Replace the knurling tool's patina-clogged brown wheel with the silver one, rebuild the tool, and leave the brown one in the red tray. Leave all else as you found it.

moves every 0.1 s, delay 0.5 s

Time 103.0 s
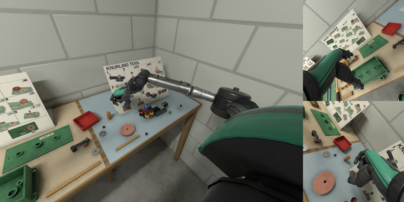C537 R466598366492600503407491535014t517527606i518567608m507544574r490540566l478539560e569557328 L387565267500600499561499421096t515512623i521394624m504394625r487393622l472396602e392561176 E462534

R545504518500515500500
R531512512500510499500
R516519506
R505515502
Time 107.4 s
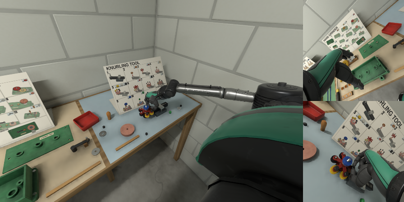C537 R503610381494600506432492572001t517534606i519557608m507545565r490542558l478541552e593545317 L387565267500600499561499421096t515512623i521394624m504394625r487393622l472396602e391561177 E462534

R500486500
R500483500
R500487499
R500492500
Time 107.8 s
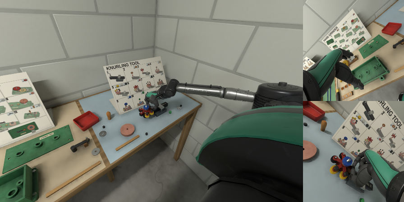C537 R503609381495600506432492572001t518534607i518556609m507545563r490543556l478542551e593545317 L387565267500600499561499421096t515512623i521394624m504394625r488393622l472396602e392561176 E462534

R500497500
hold
hold
R495490498500501500500t501513493i503487491
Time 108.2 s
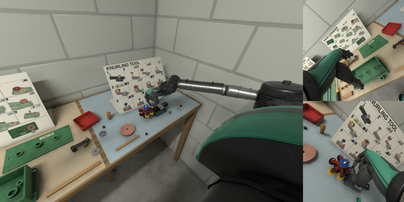C537 R503604381494600506432492573001t518534607i518556609m507545563r490543556l478542551e593543316 L387565267500600499561500421096t515512623i521394624m504394625r487393622l472396602e391561177 E462534

R488481495500502500500t501511494i503489492
R472484488500504500500t500509495i502490493e487507510
R459494483500506500500t500508496i502491494
R452499480500507500500t500507497i502492495
R451500480500507500500t500506497i502493495
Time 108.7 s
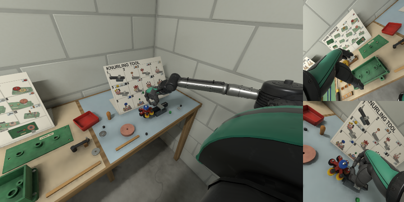C537 R503603381495600506432492572001t518534607i518556609m507545563r490543556l478542551e594543316 L387565267500600499561499421096t515512623i521394624m504394625r487393622l472396602e392561176 E462534

R451499479500507500500i501493496
R452500479500507500500t500505497i501494496
R452500479500507500500
R451501480500507500500e451517511
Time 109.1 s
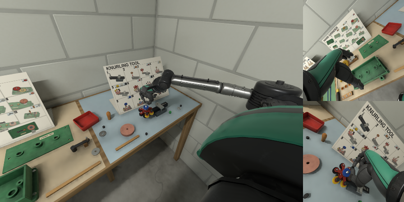C537 R490598376495600506437492577001t517534607i518556609m507545563r490543556l478542551e586548322 L387565267500600499561500421096t515512623i521394624m504394625r487393622l472396602e391561177 E462534

R452504480501507499500
R455509481501507499500i500495497
R465523484500505500500
R477537490500503501500
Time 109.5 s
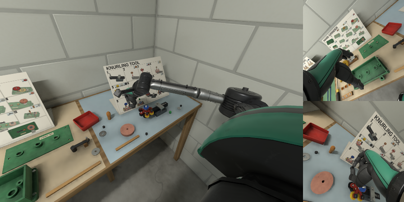C537 R471598367495600506445492583001t517534607i519556608m507545563r490543556l478542551e568559327 L387565267500600499561499421096t515512623i521394624m504394625r487393622l472396602e391561176 E462534

R489548495
R497549498e497515492
R501542499e500511494
R501531500
